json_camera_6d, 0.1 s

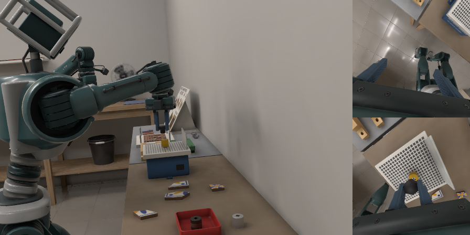R -55 40 1432, 7 99 15, 97 -3 -24, 28. L -359 -54 1516, 8 99 14, 45 9 -89, 110. Base. Camera 422, -8 -99 -14
{"right": {"position": [-0.055, 0.040, 1.432], "rotation": [0.229, -0.161, 0.960, 0.971, -0.035, -0.238], "gripper": 0.028}, "left": {"position": [-0.359, -0.054, 1.516], "rotation": [0.891, -0.132, 0.435, 0.448, 0.092, -0.889], "gripper": 0.110}, "base": [0.000, 0.000, 0.000]}

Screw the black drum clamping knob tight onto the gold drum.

{"right": {"position": [-0.049, 0.043, 1.429], "rotation": [0.146, -0.161, 0.976, 0.986, -0.056, -0.156], "gripper": 0.000}, "left": {"position": [-0.359, -0.054, 1.516], "rotation": [0.891, -0.132, 0.435, 0.448, 0.092, -0.889], "gripper": 0.110}, "base": [0.000, 0.000, 0.000]}
